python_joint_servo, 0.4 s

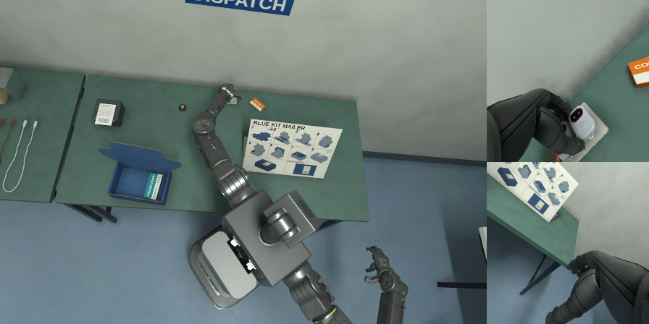R joints 44 94 -58 121 99 -39 -21, 417 -330 954, 3 2 -100, 74 67 3, 75, tips 13 -5 104, 18 83 105, 3 83 105, -10 84 102, -23 81 90. L joints 13 68 -17 54 55 -42 32, 431 714 815, 0 0 -100, -65 -76 0, 38, tips 13 -9 105, 17 -62 105, 4 -58 106, -10 -60 102, -23 -62 92. Torso joints 727. Base. Camera -186 10 2227, 30 23 -93, 81 -58 12
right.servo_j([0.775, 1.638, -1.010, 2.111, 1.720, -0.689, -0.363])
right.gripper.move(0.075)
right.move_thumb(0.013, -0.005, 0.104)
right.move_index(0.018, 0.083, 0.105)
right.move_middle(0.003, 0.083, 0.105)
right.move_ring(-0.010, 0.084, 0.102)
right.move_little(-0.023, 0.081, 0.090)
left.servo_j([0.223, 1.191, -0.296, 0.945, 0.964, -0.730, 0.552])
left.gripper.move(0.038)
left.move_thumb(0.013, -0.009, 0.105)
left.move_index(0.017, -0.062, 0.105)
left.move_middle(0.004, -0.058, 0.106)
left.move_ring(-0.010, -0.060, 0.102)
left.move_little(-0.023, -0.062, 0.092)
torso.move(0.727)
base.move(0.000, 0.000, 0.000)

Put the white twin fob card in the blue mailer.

right.move_middle(0.003, 0.082, 0.105)
right.move_little(-0.024, 0.083, 0.088)
left.gripper.move(0.021)
left.move_thumb(0.013, -0.023, 0.103)
left.move_index(0.017, -0.056, 0.104)
left.move_middle(0.003, -0.054, 0.105)
left.move_ring(-0.010, -0.058, 0.102)
left.move_little(-0.023, -0.057, 0.092)
